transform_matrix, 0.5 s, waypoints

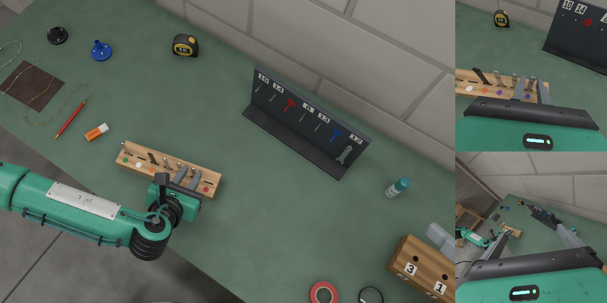R 625 -252 424, 41 76 -51, 71 -61 -34, 110. L 543 193 95, 82 19 -54, 23 -97 0, 24. Camera 352 -40 971, 30 21 -93, 57 -82 0
right matrix: 0.567 0.714 0.411 0.625 0.226 -0.615 0.756 -0.252 0.792 -0.336 -0.510 0.424; gripper: 0.110
left matrix: 0.528 0.233 0.816 0.543 0.131 -0.972 0.193 0.193 0.839 0.005 -0.544 0.095; gripper: 0.024

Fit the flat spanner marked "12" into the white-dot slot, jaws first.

right matrix: 0.567 0.714 0.412 0.625 0.226 -0.615 0.755 -0.252 0.792 -0.335 -0.510 0.424
left matrix: 0.526 0.243 0.815 0.572 0.137 -0.970 0.200 0.141 0.839 0.007 -0.544 0.160; gripper: 0.027
